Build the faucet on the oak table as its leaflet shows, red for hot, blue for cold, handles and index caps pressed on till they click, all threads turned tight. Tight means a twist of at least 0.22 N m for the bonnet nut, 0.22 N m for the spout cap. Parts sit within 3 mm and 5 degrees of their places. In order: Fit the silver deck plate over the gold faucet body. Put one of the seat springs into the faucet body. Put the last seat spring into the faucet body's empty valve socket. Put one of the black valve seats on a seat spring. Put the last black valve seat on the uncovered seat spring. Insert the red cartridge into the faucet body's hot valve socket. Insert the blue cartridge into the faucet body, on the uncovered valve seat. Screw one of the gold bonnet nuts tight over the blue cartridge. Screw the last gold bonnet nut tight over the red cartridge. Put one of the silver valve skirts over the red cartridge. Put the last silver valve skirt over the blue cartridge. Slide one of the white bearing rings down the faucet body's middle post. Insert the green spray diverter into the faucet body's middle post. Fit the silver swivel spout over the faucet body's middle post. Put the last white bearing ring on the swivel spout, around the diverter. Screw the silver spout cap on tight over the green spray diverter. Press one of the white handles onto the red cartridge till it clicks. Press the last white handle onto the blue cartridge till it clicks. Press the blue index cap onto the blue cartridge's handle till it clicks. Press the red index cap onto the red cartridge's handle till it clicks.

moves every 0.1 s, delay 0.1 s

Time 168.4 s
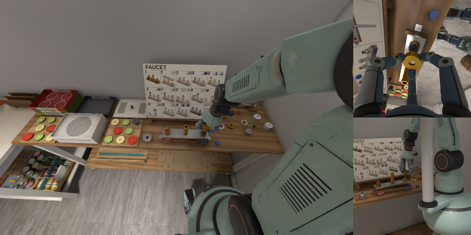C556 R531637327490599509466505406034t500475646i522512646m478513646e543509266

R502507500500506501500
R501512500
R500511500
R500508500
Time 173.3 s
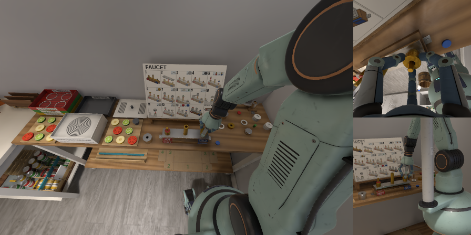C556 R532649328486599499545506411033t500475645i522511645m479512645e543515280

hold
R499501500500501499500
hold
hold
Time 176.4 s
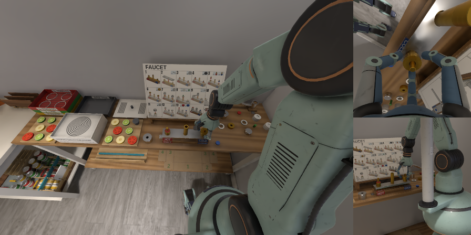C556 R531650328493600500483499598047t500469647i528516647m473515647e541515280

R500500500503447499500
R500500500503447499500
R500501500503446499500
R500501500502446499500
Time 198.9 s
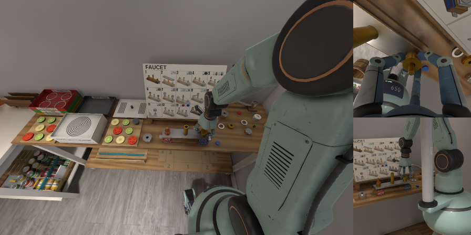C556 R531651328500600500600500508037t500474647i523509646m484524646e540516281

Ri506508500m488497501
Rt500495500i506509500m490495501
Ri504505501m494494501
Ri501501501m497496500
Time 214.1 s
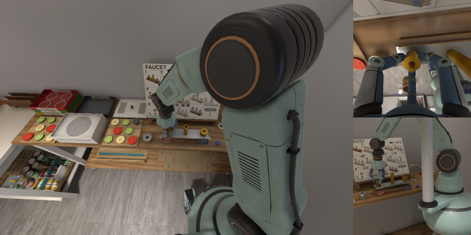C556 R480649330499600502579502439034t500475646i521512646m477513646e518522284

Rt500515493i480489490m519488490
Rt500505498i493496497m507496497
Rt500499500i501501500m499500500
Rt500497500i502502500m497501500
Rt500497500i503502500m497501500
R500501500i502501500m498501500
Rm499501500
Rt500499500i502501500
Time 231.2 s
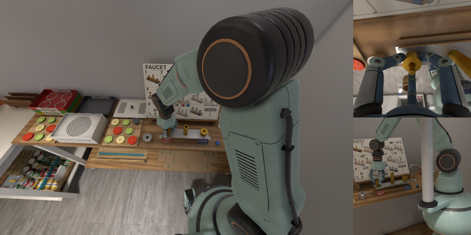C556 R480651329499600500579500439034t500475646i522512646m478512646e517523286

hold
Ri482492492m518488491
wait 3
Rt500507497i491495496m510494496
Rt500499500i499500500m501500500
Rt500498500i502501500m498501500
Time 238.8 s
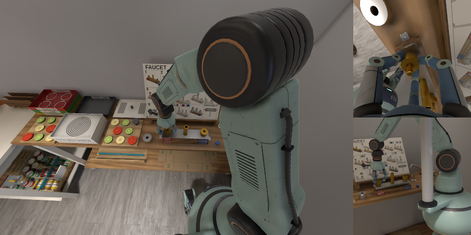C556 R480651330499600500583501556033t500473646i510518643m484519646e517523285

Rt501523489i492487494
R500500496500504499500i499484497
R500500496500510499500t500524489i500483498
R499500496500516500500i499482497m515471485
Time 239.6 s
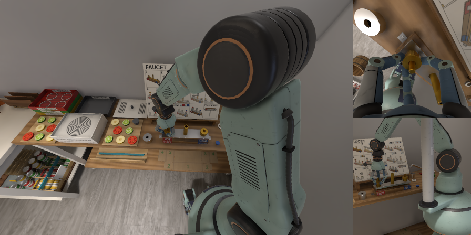C556 R481651329500600500597500524034t500475646i516520645m477493641e518523286

Ri484471486m518508496
Rt500522489i484471486m519508496
Ri484470486m520509496
Ri484468485m521510495
Rt500512495i488486494m511505498
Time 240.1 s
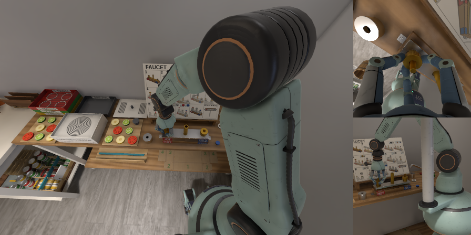C556 R480650329500600500599500515033t500475646i519518646m479495642e517523285

Rt500501500i499500500m500499500
Rt500498500i501501500m498501500
Rt500496500i503501500m497502500
R501502502500500500500t500492500i508502500m491509501
Rt500491500i509500500m492516503
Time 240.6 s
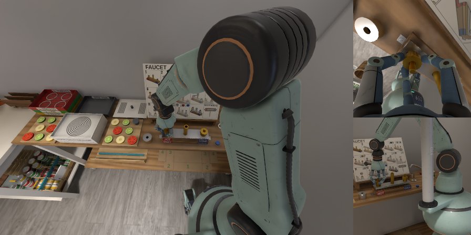C556 R480650329500600500599500515039t500472646i520520646m475495642e517523285

Rt500495500i507498500m494523503
Rm498513503
Rm501507501
Ri501499500m502502501
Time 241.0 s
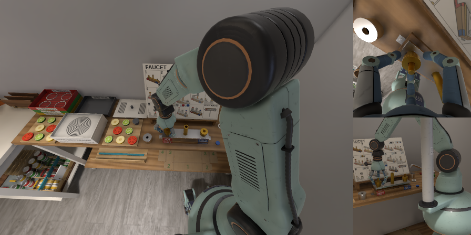C556 R480651329500600500599500515054t500465646i529518646m468515646e517523285

hold
hold
Rm501500500
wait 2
R499501500
hold
R500500500
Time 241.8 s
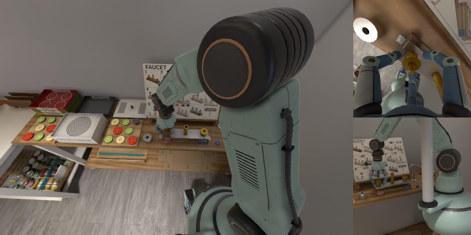C556 R480651329500600500599500515053t500465646i530517646m470517646e517523286

hold
Rt500504500i497498500m504498500
hold
R499500500i497498500m504498500
Rt500504500i497498500m504498500
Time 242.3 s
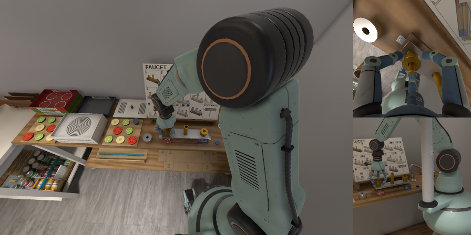C556 R480651329500600500599500515047t500469646i527516646m473516646e517523286

Ri497498500m504498500
Rt500504500i497498500m504498500
Rt500504500i497498500m504498500
Ri497498500m499500500
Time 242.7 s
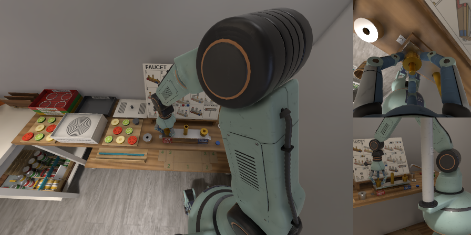C556 R480651329500600500599500515039t500473646i524514646m476514647e517523286

Rt500499501i496498501m499500500
Rt500514495i482490492m519489491
Rt500526487i469482480m534480478
Rt500529484i466481475m536479475
Rt500531481i463480471m538478470
Rt500534479i460478466m541476466
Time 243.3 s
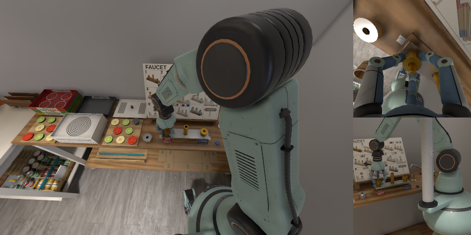C556 R480651329500600500599500515033t500476646i521512646m479513646e517523286

Rt500536476i457476461m543474460
R500499500500504500500
R500499500500508500500
R500499501500509500500i456477461m542473461
R500499501500509500500
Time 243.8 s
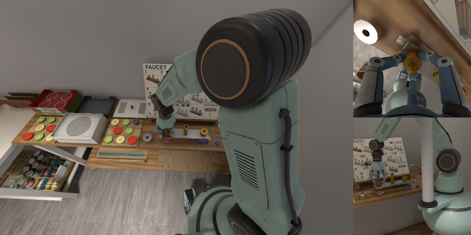C556 R480651329500600500600500510033t500476645i522511646m480514645e517524286

hold
R501499501500503500500i454480460m540470461
hold
Ri455481461m540468461
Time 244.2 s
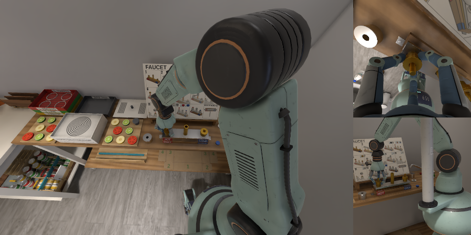C556 R480651329500600500600500502033t500476645i523509646m481516645e517524286

R500499500500501500500
R500499500500506500500
R500499500500511500500
Ri455483462m539467461
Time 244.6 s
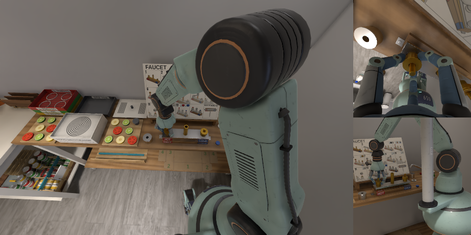C556 R480651329500600499600500498033t500476645i522509645m480516646e517524286

R501499500501503500500
Rt500535477i454485462m538464460
R500499499
R500499499500502500500i454486462m537463460
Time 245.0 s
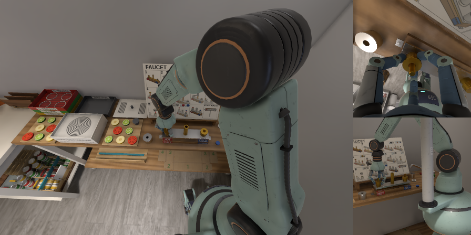C556 R480651330500600500600500491032t500476645i522508645m481517646e517524286

R500499499500507500500
R500499499500511500500i453487463
R500499499500508500500
Ri453490463m536461460
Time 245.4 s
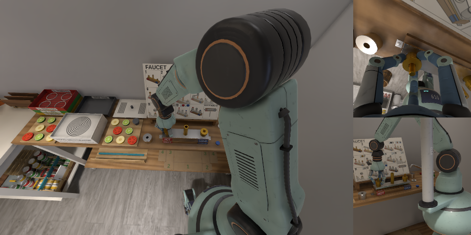C556 R480651329500600499599500484032t500477645i523507645m482518645e517524286

hold
Rt501535477i452491464m535459460
Rt501528485i459490472m533465468
Rt500510496i486496494m513487493
R500499499t500499500i501500500m499500500
Rt500497500i502502500m497501500
Rt500496500i503503500m495502500
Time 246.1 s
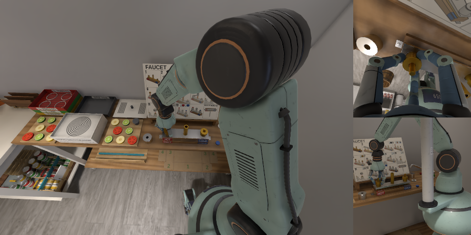C556 R480651329500600499598500482035t500475645i524506645m482519646e517524286

Rt500486500i511511500m486504500
Rt500486501i512512501m485502501
Rt500491501i507510501m489500501
Rm496498501
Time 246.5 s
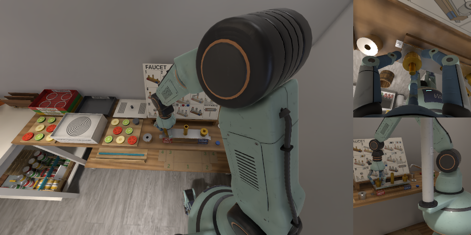C556 R480651329500600500598500481058t500463646i533515646m470522646e517523286

Ri499502500m499498500
R500499500
R500497500
R500494500
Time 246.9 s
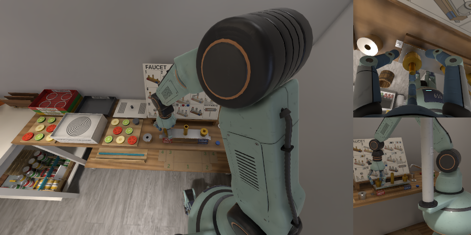C556 R480651329500600500598500481064t500460646i535520646m466520647e517523286

R500487500
R500479500500499500500
R497474500500493500500
R494474499500486500500
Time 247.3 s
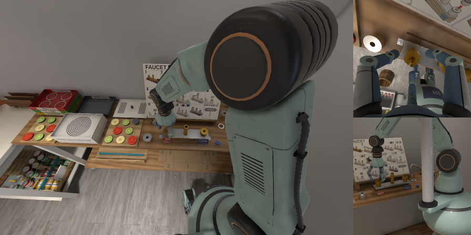C556 R480644329500600500599500483064t500460646i535520646m466520647e519521283

R491477498500479500500
R488481498500472500500
R486484498500468500500
R486486498500467500500
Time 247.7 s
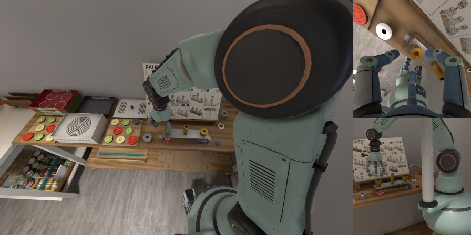C556 R476634328500600500598500518064t500460646i535520646m466520647e521518278

R486490498500466500500
R486495498499467500500
R486501498499466501500
R486506497500466501500
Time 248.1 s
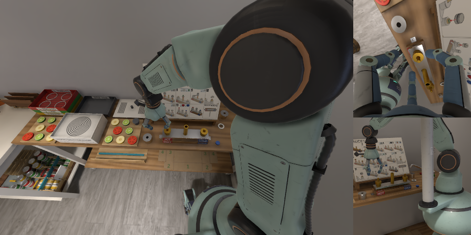C556 R469630328500600500577500564064t500460646i535520646m466520647e519518277

R486507497500467500500
R486508497500466500500
R486509497500466501500
R486510498500466501500
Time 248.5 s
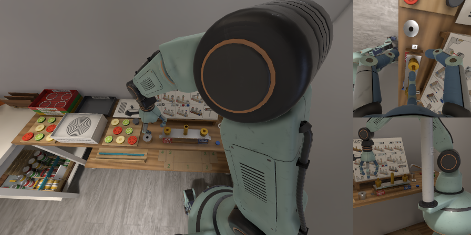C556 R463634326500600500535500594064t500460646i535520646m466520647e515520278

R486514498500466500500
R486520497500466500500
R486526497500467501500
R486530497500467501500
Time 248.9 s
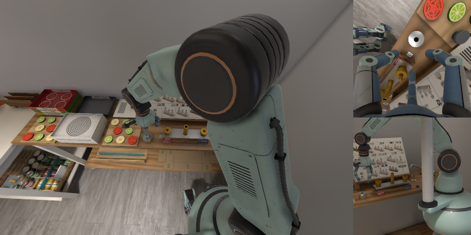C556 R457641325500600500485500599064t500460646i535520646m466520647e510524281

R487530498500468500500
R489527498500472500500
R492520498500480501500
R495512499500488501500
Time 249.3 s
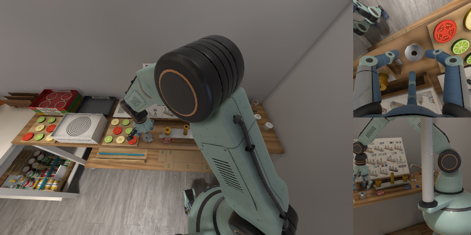C556 R452654324500600500443500582064t500460646i535520646m466520647e502531285

R497506499500494500500
R499501500500498500500
R500499500
hold
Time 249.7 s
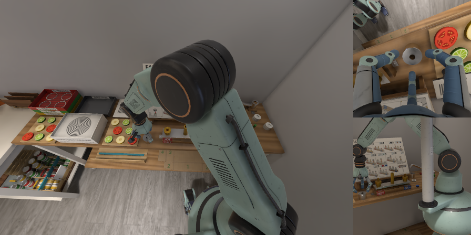C556 R451656324500600500437500577064t500460646i535520646m466520647e500533286

R500501500
R500505500
R500509500
R500514500
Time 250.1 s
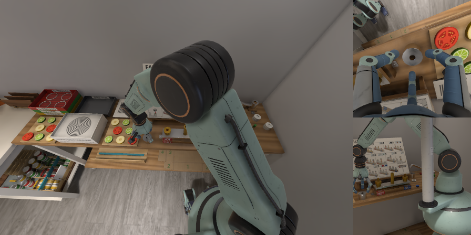C556 R451657324500600500437500578064t500460646i535520646m466520647e500533286

R500517500
R500513500
R500507500
R500503500
